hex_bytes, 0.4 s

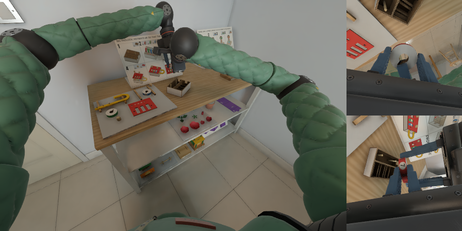R 2 213 587, -16 59 79, -16 -81 57, 13. L 4 219 614, 23 90 -37, 94 -30 -16, 53. Base. Camera 411, 0 69 72, 100 0 0

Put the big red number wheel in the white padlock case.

800800800800800800FFF7FE7FD7D080080080066E800800800
